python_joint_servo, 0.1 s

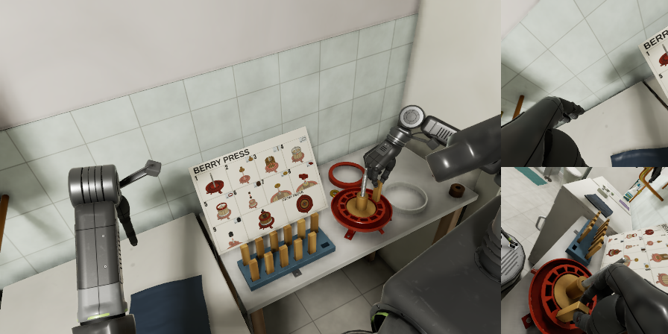R joints 38 57 -26 92 97 -88 -62, 434 -324 134, 0 0 -100, 14 99 0, 1, tips 15 34 124, 16 55 126, 7 45 63, -10 43 56, -22 42 51. L joints 78 57 -44 87 65 -90 19, 551 390 338, 0 0 -100, -100 0 0, 96, tips 15 12 123, 21 -106 124, 4 -106 125, -13 -107 122, -28 -104 102. Torso joints 316. Base. Camera -66 387 883, 69 -37 -62, -54 -83 -10
right.servo_j([0.671, 0.991, -0.453, 1.600, 1.691, -1.538, -1.081])
right.gripper.move(0.001)
right.move_thumb(0.015, 0.034, 0.124)
right.move_index(0.016, 0.055, 0.126)
right.move_middle(0.007, 0.045, 0.063)
right.move_ring(-0.010, 0.043, 0.056)
right.move_little(-0.022, 0.042, 0.051)
left.servo_j([1.363, 0.987, -0.760, 1.514, 1.132, -1.569, 0.339])
left.gripper.move(0.096)
left.move_thumb(0.015, 0.012, 0.123)
left.move_index(0.021, -0.106, 0.124)
left.move_middle(0.004, -0.106, 0.125)
left.move_ring(-0.013, -0.107, 0.122)
left.move_little(-0.028, -0.104, 0.102)
torso.move(0.316)
base.move(0.000, 0.000, 0.000)

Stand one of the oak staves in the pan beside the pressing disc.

right.servo_j([0.669, 0.991, -0.453, 1.599, 1.690, -1.536, -1.082])
right.gripper.move(0.000)
right.move_thumb(0.015, 0.035, 0.124)
right.move_index(0.016, 0.054, 0.126)
right.move_ring(-0.010, 0.044, 0.055)
